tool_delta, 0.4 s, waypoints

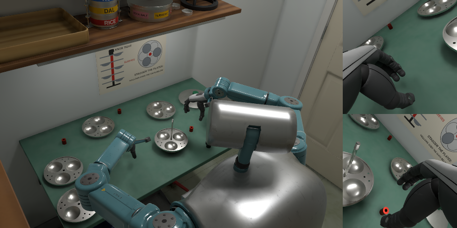R 161 899 1146, -4 100 -2, -74 -1 67, 69, tips 15 5 124, 21 89 126, 4 89 125. L -115 992 970, 23 97 11, 43 0 -90, 38, tips 15 -21 124, 21 -73 126, 4 -73 125. Base. Camera 1042, 4 62 78, 100 -6 0

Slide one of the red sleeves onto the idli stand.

R491491461501495491501t500499500i500500500m500501500 L412523471497511507491t500493499i500508499m500505499
